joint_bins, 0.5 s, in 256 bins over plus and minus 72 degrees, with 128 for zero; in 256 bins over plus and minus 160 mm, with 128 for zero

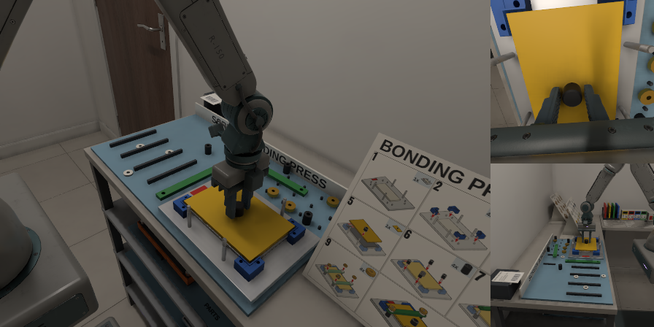R joints 21 29 0 120 0 31 -108, 462 -149 887, 0 0 -100, 100 -4 0, 33. Torso joints 528. Base. Camera 121 -455 1323, 62 54 -58, 69 -72 7

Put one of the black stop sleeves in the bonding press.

103 125 117 122 137 137 174 77 128 128 128 128
